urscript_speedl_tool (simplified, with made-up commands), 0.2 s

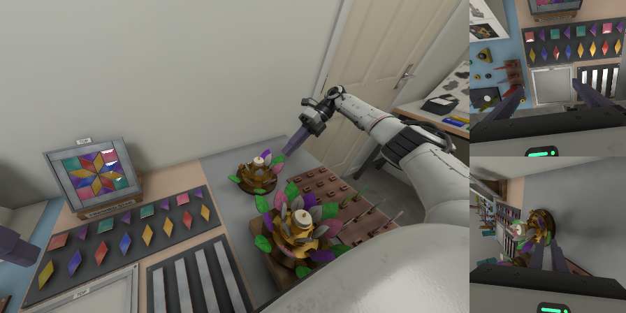R 206 394 478, -62 71 -33, 63 70 34, 17. L -366 260 47, 0 100 0, 90 0 45, 128. Base. Camera 479, 0 66 75, 100 0 0

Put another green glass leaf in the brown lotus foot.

right: speedl(in_tool([-0.122, 0.006, -0.090, -0.30, -0.38, -0.44]), a=5)
right: rq_move(215)
left: speedl(in_tool([0.000, 0.000, 0.000, 0.00, 0.00, 0.00]), a=5)
left: rq_move(0)
set_base([0.000, 0.000, 0.00])
